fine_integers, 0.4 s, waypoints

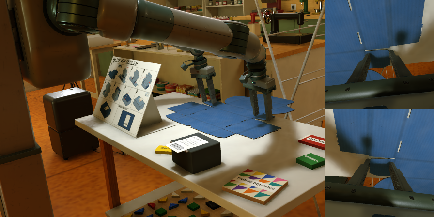R 810 -110 26, 20 7 -98, 0 100 7, 57. L 807 223 25, 15 -7 -99, -1 100 -7, 57. Base. Camera -246 -1100 516, 49 82 -29, 84 -54 -10
80970,-10964,2624,117,29375,1027,5730,80719,22304,2500,-198,29861,-1092,5693,0,0,0

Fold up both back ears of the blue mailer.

80863,-9491,5763,119,29357,1729,5632,80730,20815,5692,-230,29790,-1755,5601,-10,16,2
